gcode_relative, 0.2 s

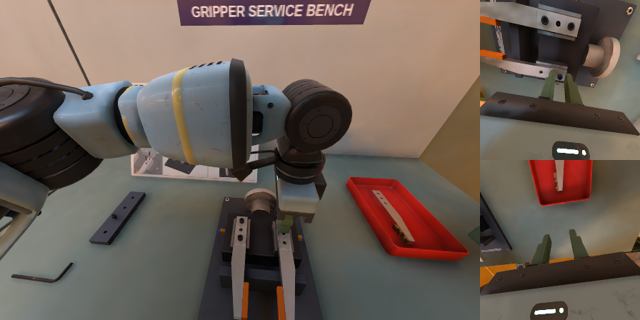R 355 -358 154, -1 -1 -100, 1 -100 1, 36. L 424 -83 93, 0 -1 -100, 99 -13 0, 19. Base. Head 0 35. Camera 225 0 373, 82 0 -57, 0 -100 0

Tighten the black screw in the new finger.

T2 G91 G1 X-0.1 Y-0.1 Z-0.3 A0.1 B-0.2 C25.5 S18.7
